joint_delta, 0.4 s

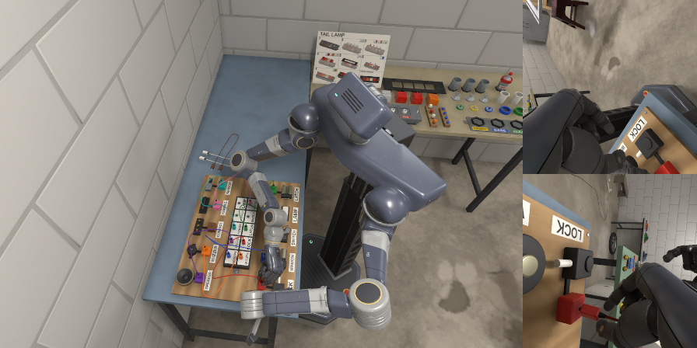R joints 26 50 -103 105 8 -43 -11, 433 101 82, 73 10 -68, -11 99 3, 4, tips 15 33 125, 15 62 126, 6 43 74, -10 40 66, -21 39 60. L joints 37 101 -112 73 128 -102 157, 432 214 168, -16 -52 -84, 75 -62 24, 12, tips 15 -28 124, 15 -67 125, 6 -43 74, -10 -41 66, -21 -39 60. Torso joints 649. Base. Camera 649 486 1289, -30 -54 -79, -87 48 0

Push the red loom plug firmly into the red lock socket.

R501501499499501502499496t501508498i501492498m500500499r500500499l499500500 L500500500500500500500501t500500500i500501500m500500499r500500499l500500500 B500500500
